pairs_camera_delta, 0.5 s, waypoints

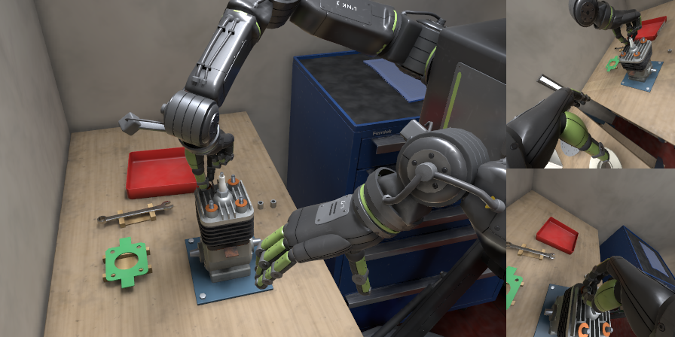R -91 19 849, 1 80 61, 9 -60 79, 10, tips 15 33 124, 24 58 126, 6 59 125, -10 40 66, -21 39 60. L 76 132 560, 1 82 58, 96 16 -23, 96, tips 15 12 123, 21 -106 124, 4 -106 125, -13 -107 122, -28 -104 102. Base. Camera 706, 0 -82 -57

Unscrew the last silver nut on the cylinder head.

R: position x=+0 y=+0 z=+1 rotation rx=-5.0 ry=-46.0 rz=-34.6 grip=-10 thumb thumb_x=+1 thumb_y=+12 thumb_z=-4 index index_x=-2 index_y=-9 index_z=-2 middle middle_x=+0 middle_y=-6 middle_z=-2 ring ring_x=+0 ring_y=+0 ring_z=-2 little little_x=+1 little_y=+0 little_z=-2 | L: position x=+0 y=+0 z=+0 rotation rx=-0.1 ry=+0.0 rz=+0.0 | base forward=+0 left=+0 turn_left=+0.0
